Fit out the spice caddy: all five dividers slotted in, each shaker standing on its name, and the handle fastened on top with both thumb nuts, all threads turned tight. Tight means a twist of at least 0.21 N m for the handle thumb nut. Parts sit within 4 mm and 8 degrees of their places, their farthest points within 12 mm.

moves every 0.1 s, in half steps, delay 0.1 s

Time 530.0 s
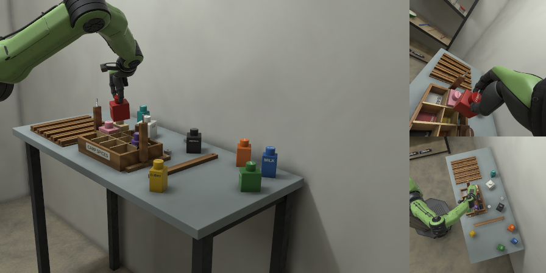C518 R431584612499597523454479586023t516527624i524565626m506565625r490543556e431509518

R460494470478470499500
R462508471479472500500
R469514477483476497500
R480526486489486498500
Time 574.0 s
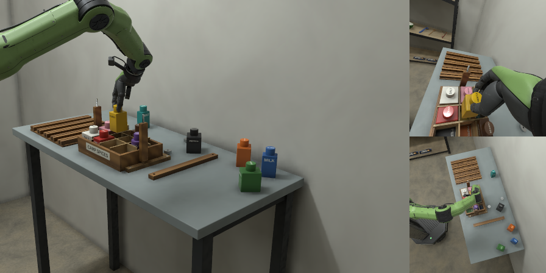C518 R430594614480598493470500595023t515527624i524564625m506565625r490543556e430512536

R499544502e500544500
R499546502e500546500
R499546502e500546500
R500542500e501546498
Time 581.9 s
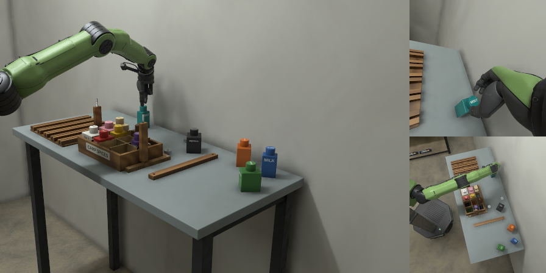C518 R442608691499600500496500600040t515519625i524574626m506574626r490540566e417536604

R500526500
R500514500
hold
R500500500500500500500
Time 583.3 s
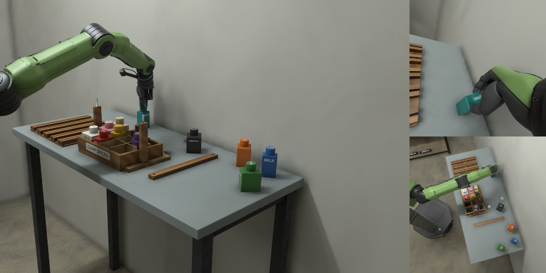C518 R442613690501600500497500600025t515525625i524565626m506565626r490540566e417538605

Rt501513497i499494498r500500497
Rr500500497
hold
Rr500500497
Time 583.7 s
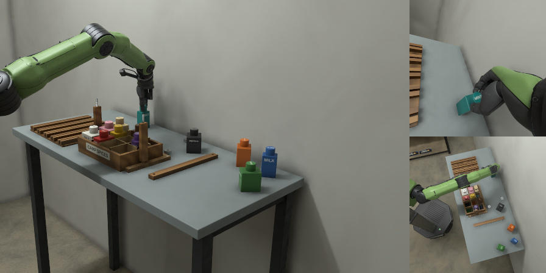C518 R442613690501600500497500600023t515527624i524564625m507565626r490540562e417538605

hold
R500496500r500501497
R500484500501500503500
R498468499501498503500
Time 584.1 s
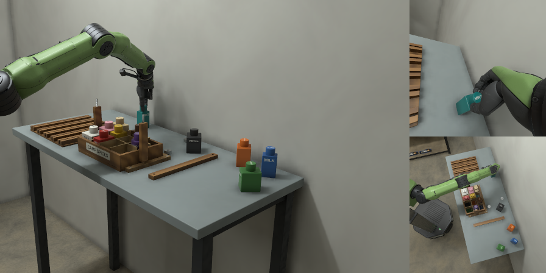C518 R442612690501600500497500600023t515527624i524564625m507565626r490541558e417538605

R499448495500492504500r500501498
R498436487498484503500
R496438475497474501500
R495452465498466499500
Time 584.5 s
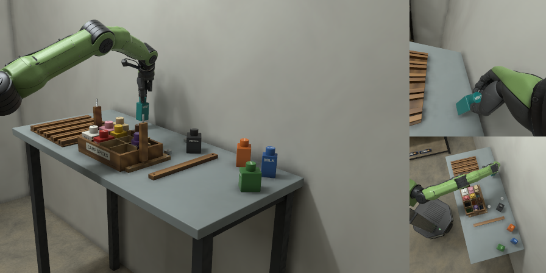C518 R442602689498600499489501599023t515527624i524564625m507565626r490542556e417535603

R495466460497462498500r500501499
R494476459498462496500
R494484459499462497500
R494488459499462497500
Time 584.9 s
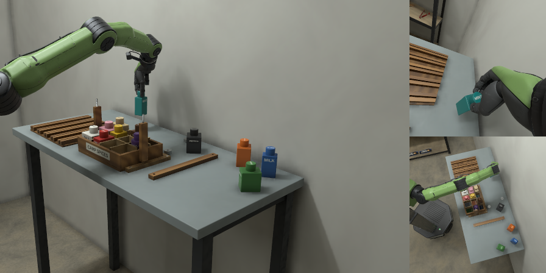C518 R441596681501600498464502593023t515527624i524564625m507565626r490543555e419533599

R494488459498462499500
R494490462498462499500
R494494466498466499500
R496494472498470499500
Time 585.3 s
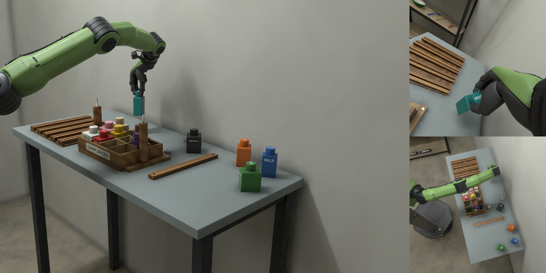C518 R440594673503600498440503580023t515527624i524564625m507565626r490543555e422532595

R497496477500478500500
R497498485500484500500
R498500492
hold
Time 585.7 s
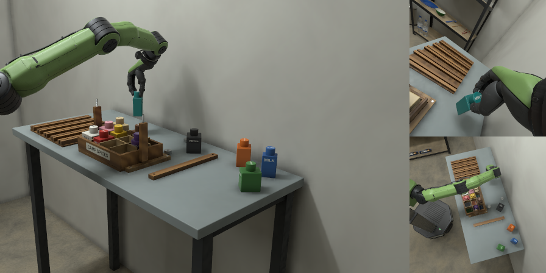C518 R440593669504600498429504570023t515527624i524564625m507565626r490543555e423533594

R498498499
R498498499500500500500
hold
R500490500e500492500
R500476500e500476500
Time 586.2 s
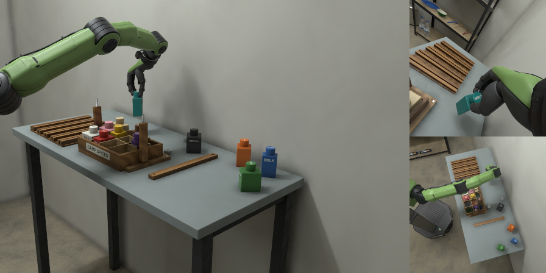C518 R439593669503600498429504570023t515527624i524564625m507565626r490543555e423533594

R500458500e500460500
R498446499e499452502
R498442499e497452501
R498450499e497454501
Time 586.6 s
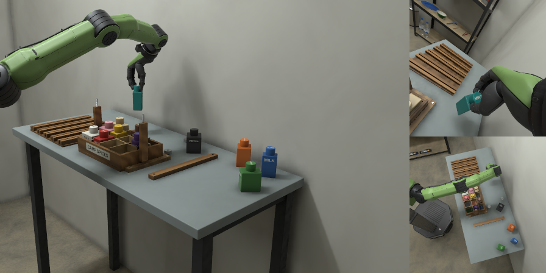C518 R440586669503600498429504570023t515527624i524564625m507565626r490543555e423526594

R500456500e500456500
R500458500e500456500
R500456500e500456500
R498462499e500458500
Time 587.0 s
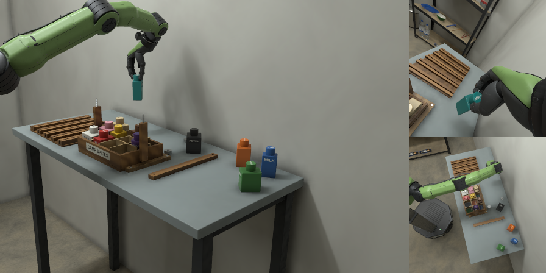C518 R440576669503600498429504570023t515527624i524564625m507565626r490543555e422516594

R498476499e503468499
hold
hold
hold
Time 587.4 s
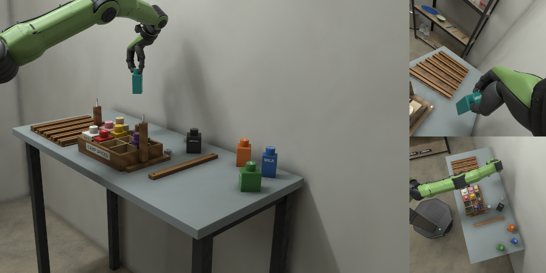C518 R439570669503600498429504570023t515527624i524564625m507565626r490543555e423510594

hold
hold
B496500500
B484500499
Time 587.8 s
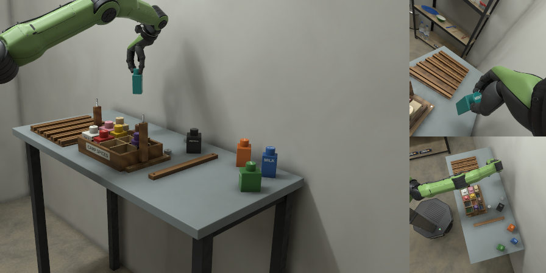C518 R440571669503600498429504570023t515527624i524564625m507565626r490543555e423510594

B467500499
B454499505
B448499509
B451498507
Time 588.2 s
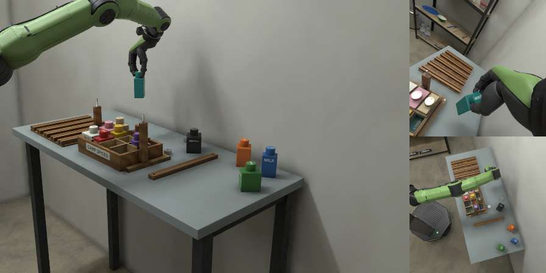C518 R443571651503600498431504572023t515527624i524564625m507565626r490543555e424510580

B460498507
B477498506
hold
hold
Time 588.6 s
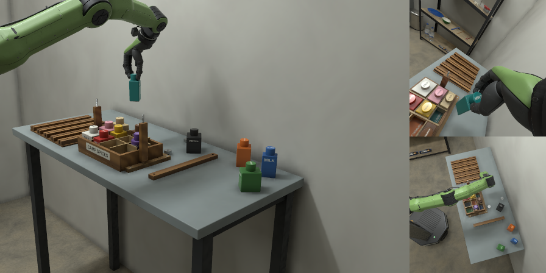C518 R441570637503600499430503571023t515527624i524564625m507565626r490543555e423510564

hold
hold
hold
hold
